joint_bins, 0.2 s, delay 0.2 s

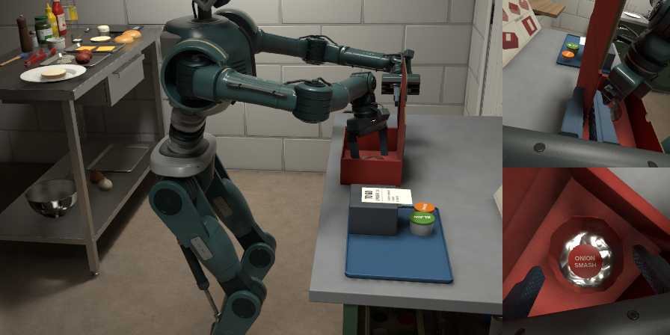R joints 84 19 -95 90 -106 87 -66, 491 -60 52, 15 -12 -98, -66 -75 -1, 105. L joints 70 34 -72 63 -32 66 -86, 571 67 173, -4 -97 -25, -100 4 -1, 8. Torso joints 411. Base. Camera 454 -1703 757, -17 90 -41, 99 16 -4

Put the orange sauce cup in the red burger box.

136 146 131 142 131 131 109 234 128 128 128 128 128 128 128 13 128 128 128 128
